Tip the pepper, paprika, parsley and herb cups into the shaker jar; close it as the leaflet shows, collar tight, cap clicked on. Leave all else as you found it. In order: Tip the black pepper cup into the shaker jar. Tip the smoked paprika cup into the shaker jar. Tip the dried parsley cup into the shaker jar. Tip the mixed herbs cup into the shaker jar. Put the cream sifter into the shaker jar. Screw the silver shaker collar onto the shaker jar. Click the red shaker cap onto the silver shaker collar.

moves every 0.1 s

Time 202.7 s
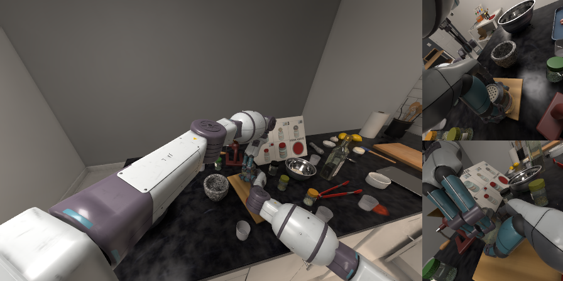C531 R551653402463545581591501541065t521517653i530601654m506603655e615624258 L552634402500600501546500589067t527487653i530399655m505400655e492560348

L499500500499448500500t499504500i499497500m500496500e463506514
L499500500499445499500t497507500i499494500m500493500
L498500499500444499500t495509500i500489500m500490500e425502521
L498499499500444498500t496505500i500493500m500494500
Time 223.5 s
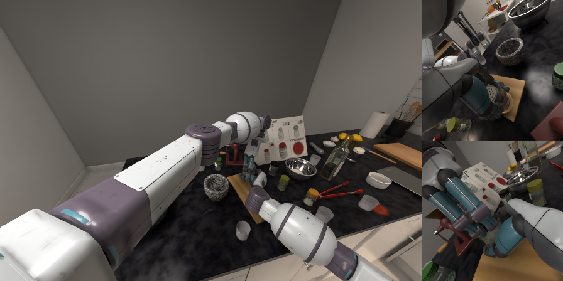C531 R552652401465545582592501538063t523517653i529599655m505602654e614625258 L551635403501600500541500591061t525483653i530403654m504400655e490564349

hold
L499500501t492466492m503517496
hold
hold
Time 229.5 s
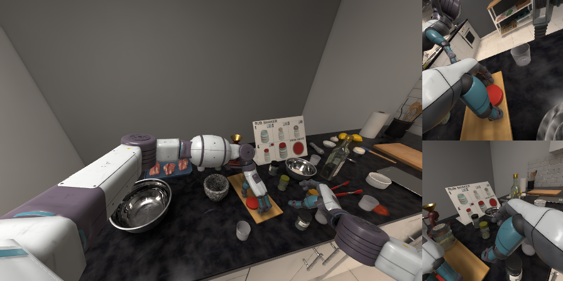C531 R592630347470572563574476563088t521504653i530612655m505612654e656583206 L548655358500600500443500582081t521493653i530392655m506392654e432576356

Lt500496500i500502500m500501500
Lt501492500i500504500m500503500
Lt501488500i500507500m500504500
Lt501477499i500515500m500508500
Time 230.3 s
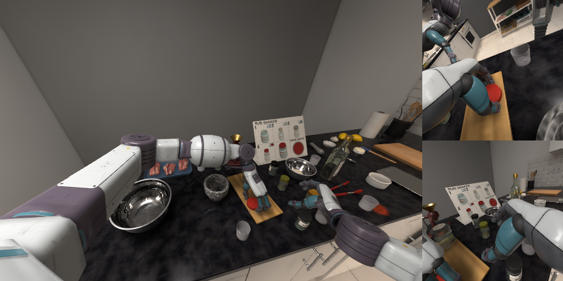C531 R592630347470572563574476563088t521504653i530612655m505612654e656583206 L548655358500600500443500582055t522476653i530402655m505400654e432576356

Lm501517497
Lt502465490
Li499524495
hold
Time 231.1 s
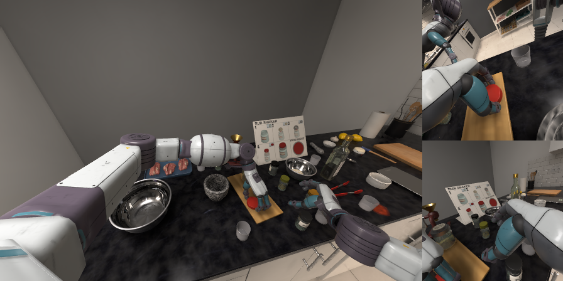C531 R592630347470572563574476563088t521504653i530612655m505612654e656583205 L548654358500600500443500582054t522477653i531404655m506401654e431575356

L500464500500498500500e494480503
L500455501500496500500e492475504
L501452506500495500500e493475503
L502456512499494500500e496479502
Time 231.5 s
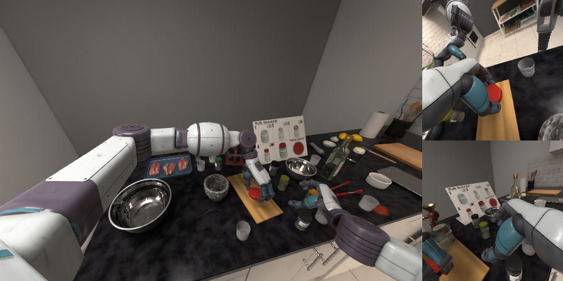C531 R592630347470572563574476563088t521504653i530612655m505612654e656583206 L548635359500600500440500580054t522477653i531404655m506401654e428566357

L504466526499492500500e501484502
L506478539500491500500e508490502
L508488549500490500500e514495503
L510491555500490500500e519496503
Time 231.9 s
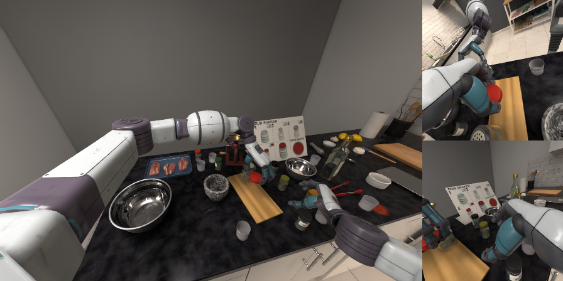C531 R592630347470572563574476563088t521504653i530612655m505612654e656583206 L550625371500600500431500573054t522477653i531404655m506401654e431561358

L510495557500490500500e524497503
L510494557501490500500e527496502
L509494553501490500500e528496501
L508497546501491500500e527498500
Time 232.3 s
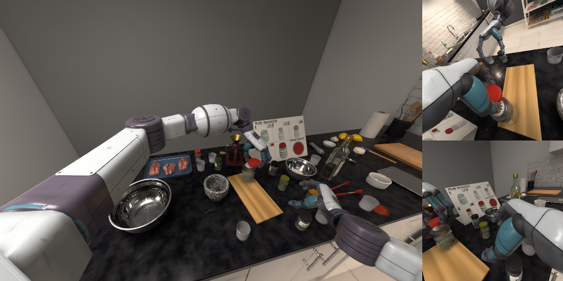C531 R592630347470572563574476563088t521504653i530612655m505612654e656583205 L555621395500600499421501561054t522477653i531404655m506401654e442559359

L506500534502493500500
L504501522502496500500
L501502511
L501503504
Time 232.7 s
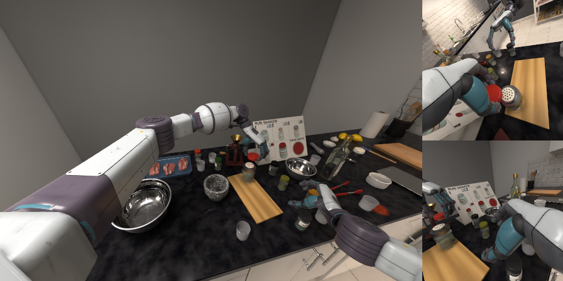C531 R592630347470572563574476563088t521504653i530612655m505612654e656583205 L557621408501600499416501554054t522477653i531404655m506401654e449560359

hold
hold
hold
L491502492498499497500
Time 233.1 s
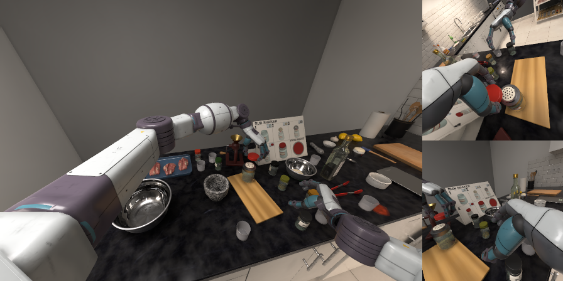C531 R592630347470572563574476563088t521504653i530612655m505612654e656583206 L557622408501600500416501554054t522477653i531404655m506401654e450560359

L482505485496499494500
L479508484495500492500
L482509487495501492500t504464490i498524495e471514497
L491511493497500495500
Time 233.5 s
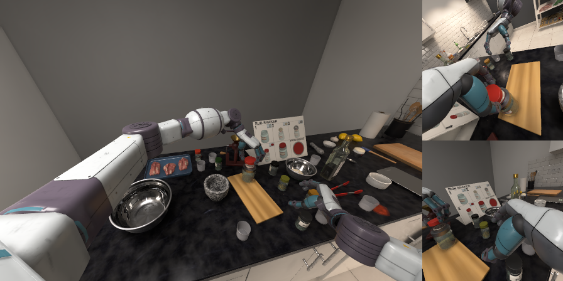C531 R592630347470572563573476563088t521504653i530612655m505612654e656583205 L551624402510599494417512554054t522478653i530404655m506401654e436565358

L498511497
L502508499
L503504499
L503502498
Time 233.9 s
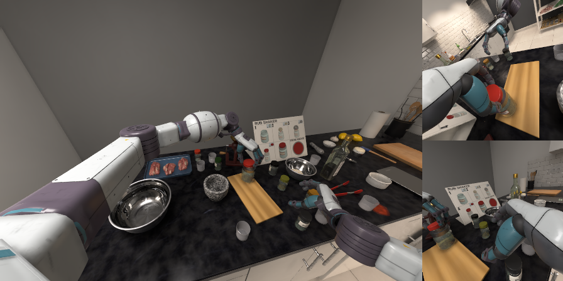C531 R591630347470572563574476563088t521504653i530612655m505612654e656583205 L550628401512599493417514553054t523478653i529404655m505402654e434568358

L503502498
L503502498502500503500
L503503498504500507500
L503503498504500508500t501463490
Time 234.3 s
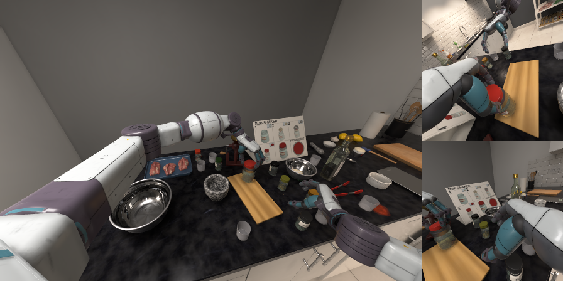C531 R592630347470572563574476563088t521504653i530612655m505612654e656583205 L551629400507600496416508554054t523478653i529404655m505402654e437566358

L502504499504500507500
hold
hold
hold
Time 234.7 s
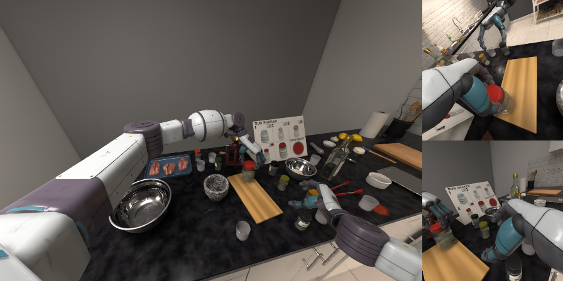C531 R592630347470572563574476563088t521504653i530612655m505612654e656583205 L551630400501600499416501554054t523478653i529404655m505402654e438564358

L500500500
hold
hold
L500503500
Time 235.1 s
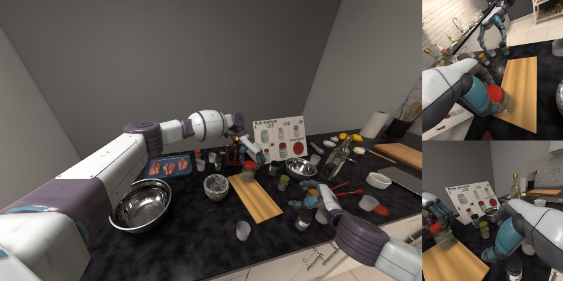C531 R592630347470572563574476563088t521504653i530612655m505612654e656583205 L551630400501600499416501554054t523478653i529404655m505402654e438564358

L499507500
L499509500
L499509500e501500500
L500510500e502500500
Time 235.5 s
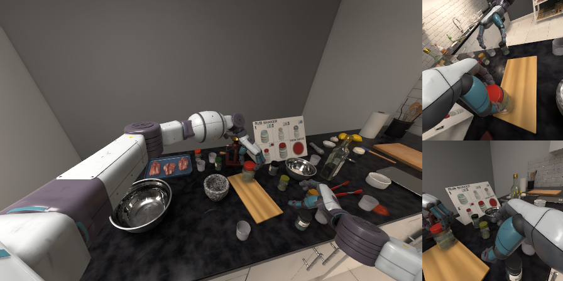C531 R592630347470572563574476563088t521504653i530612655m505612654e656583206 L552631401501600500416501554054t523478653i529404655m505402654e439565359

L500509501e501503500
L500510501t500464490
Lt502464490i500524495
hold
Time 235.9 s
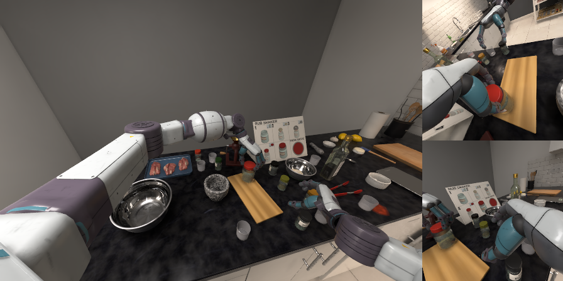C531 R592630347470572563574476563088t521504653i530612655m505612654e656584206 L552632401501600500416501554054t522478653i529404655m505402654e439565359

hold
L500505501
L500501501
L500498501
L500496501
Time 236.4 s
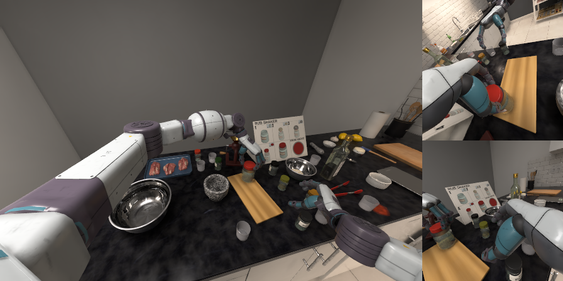C531 R591630347470572563574476563088t521504653i530612655m505612654e656583205 L551631400501600500416501554054t523478653i530405655m506402654e438564358

hold
L500497499
hold
hold
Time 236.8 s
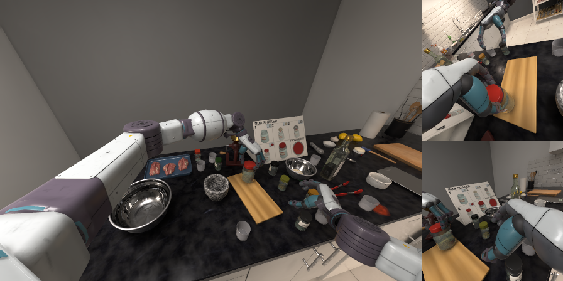C531 R592630347470572563574476563088t521504653i530612655m505612654e656583205 L551630400501600499416501554054t522478653i530405655m506402654e438564358

hold
hold
L500503500
L500504500
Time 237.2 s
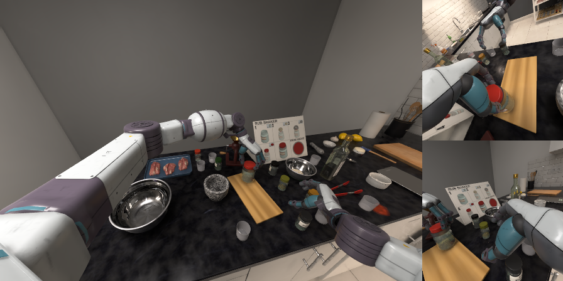C531 R592630347470572563574476563088t521504653i530612655m505612654e656583205 L551631400501600499416501554054t522478653i530405655m506402654e438564358

hold
L500502500
hold
hold
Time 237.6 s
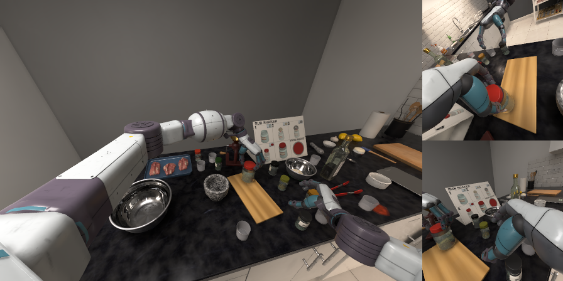C531 R592630347470572563574476563088t521504653i530612655m505612654e656583206 L552631400501600499416501554054t523478653i530405655m506402654e438565358

Lt502469492i499520496m500513497
Lt501487498i500509499m500505499
Lt500501500i500499500m501500500
Lm500499500
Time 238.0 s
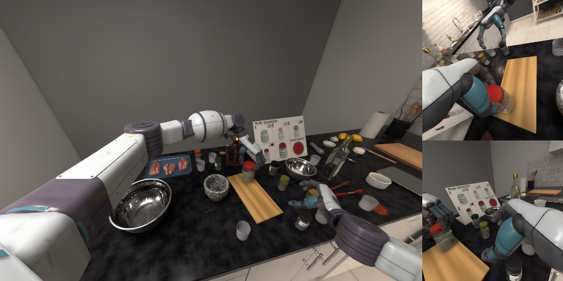C531 R592630347470572563574476563088t521504653i530612655m505612654e656583206 L552631400501600499416501554057t523480653i530403655m506401654e438565358

Li500499500m500499500
Lt499500500m500499500
Lt500501500i500498500m500498500
Lt499506500i500494500m500494500
Lt499512500i499490500m500491500
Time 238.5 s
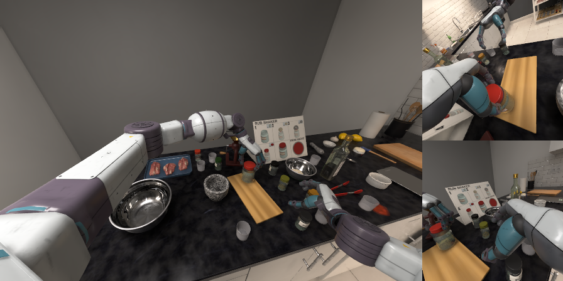C531 R592630347470572563574476563088t521504653i530612655m505612654e656583206 L551631400501600499416501554063t523482653i531400655m506398654e438565358

Li499488499m500491500
Lt499506500i499493500m500495500
Li500499500m500499500
Li500503500m500502500
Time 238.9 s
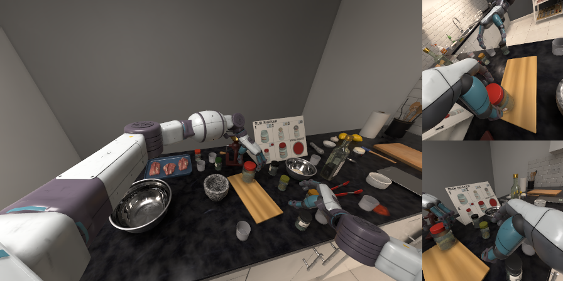C531 R592630347470572563574476563088t521504653i530612655m505612654e656583205 L551631400501600499416501554081t521492653i530390655m506390654e438565358

Li500503500
Lm500502500
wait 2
L500497500t500503500i500497500m500497500
L499491499t500506500i500494500m500494500
L496483497501498500500
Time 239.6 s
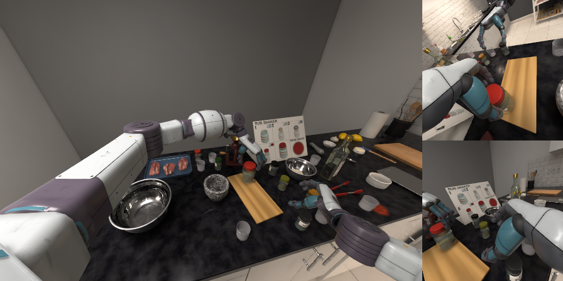C531 R592630347470572563574476563088t521504653i530612655m505612654e656583205 L551630400501600499416501554081t521493653i530391655m506391654e438564358

L491476494501495499500i500497500e478485500
L482473486501490497500e458483497
L472474479501484496500e439485491
L463478472501479495500e424486484
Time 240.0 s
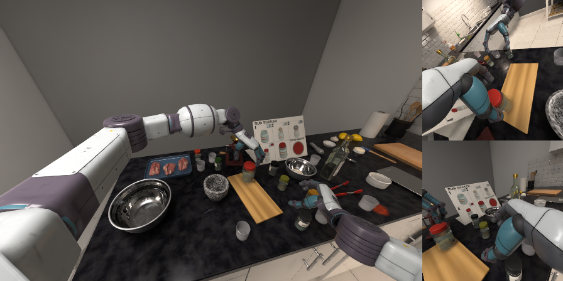C531 R591630347469572563574476563088t521504653i530612655m505612654e655583205 L546620396503600501410502544090t521497653i530387655m506387654e421557357

L458481467502476493500e419484477
L459484467501476493500e424485473
L464484470501479494500e437486473
L475490477500485496500e456491478
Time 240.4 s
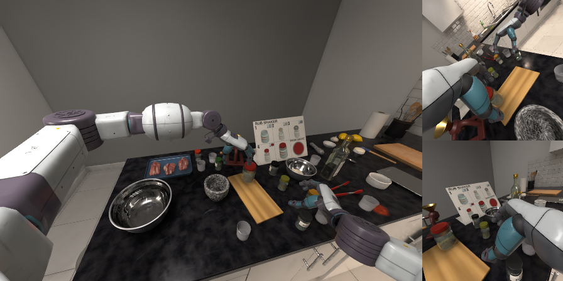C531 R592630347470572563573476563088t521504653i530612655m505612654e656583206 L528611382511599507401510508091t521497653i530387655m506387654e391550347

L485494486500491497500e473495485
L494497494500496498500
hold
L500500501
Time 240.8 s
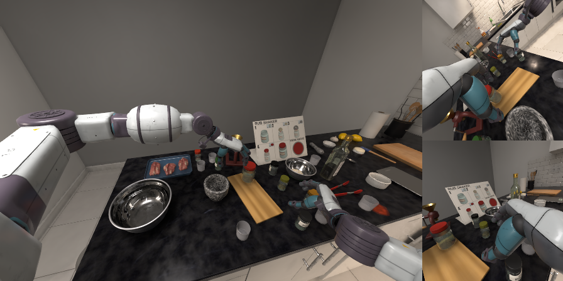C531 R592630347470572563574476563088t521504653i530612655m505612654e656583206 L524610379513599509401513500091t521498653i530387655m506387654e383549343

hold
hold
hold
hold
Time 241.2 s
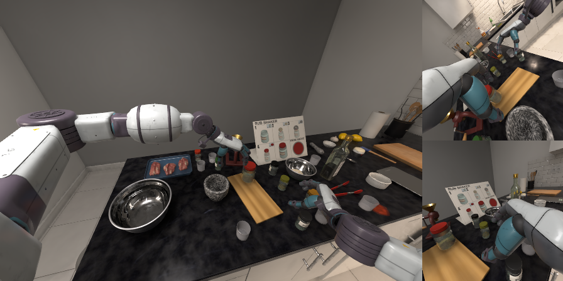C531 R592630347470572563574476563088t521504653i530612655m505612654e656583206 L524610379513599508401513500091t521498653i530387655m506387654e383549343

hold
hold
hold
hold
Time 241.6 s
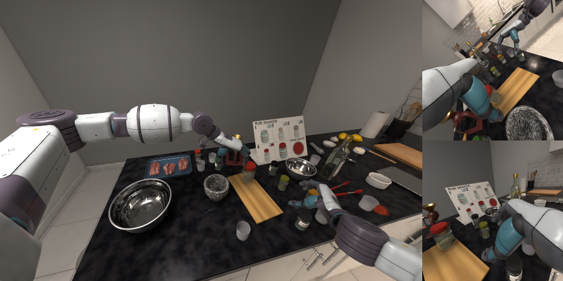C531 R592630347470572563574476563088t521504653i530612655m505612654e656583205 L524610379513599508401513500091t521498653i530387655m506387654e383549343

hold
hold
hold
hold
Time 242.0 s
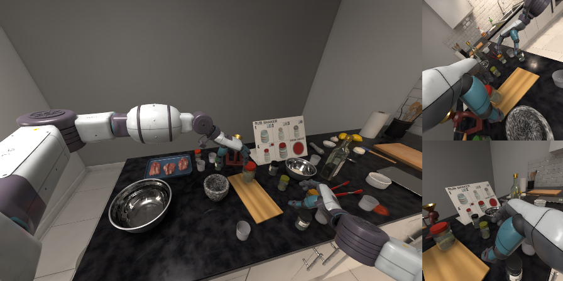C531 R592630347470572563574476563088t521504653i530612655m505612654e656583206 L524610379513599508401513500091t521498653i530387655m506387654e383549343

done
